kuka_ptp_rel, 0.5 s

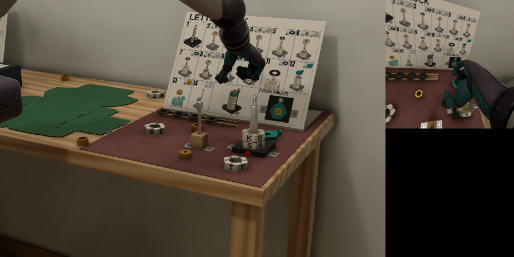R joints 80 54 34 76 15 36 -39, 483 -447 143, 16 34 -93, 89 -46 -1, 28, tips 16 17 107, 16 77 108, 6 44 74, -10 40 66, -22 39 59. Torso joints 745. Base. Camera -751 -866 465, 87 37 -32, 39 -92 1

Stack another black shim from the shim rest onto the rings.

PTP_REL {A1 -22.60, A2 -2.66, A3 -16.71, A4 10.97, A5 7.69, A6 -25.90, A7 21.26}
GRIP(28.3)
